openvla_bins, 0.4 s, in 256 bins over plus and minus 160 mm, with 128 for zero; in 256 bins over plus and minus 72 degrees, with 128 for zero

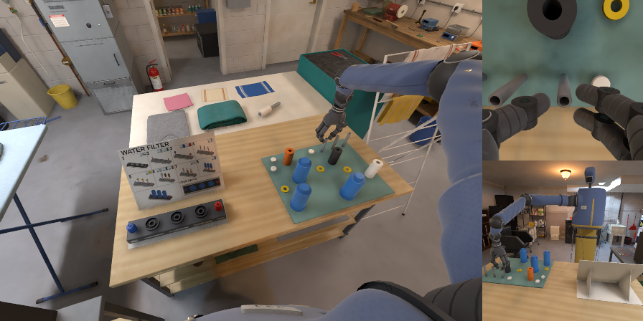R 477 -129 1135, 1 67 75, -97 19 -16, 27, tips 0 -25 176, 15 24 178, -15 24 178. Head -9 48. Camera 879, 0 -67 -75

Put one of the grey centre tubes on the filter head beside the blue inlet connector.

128 130 131 128 128 128 50 128 128 128 128 128 128 128 128 128 128 128
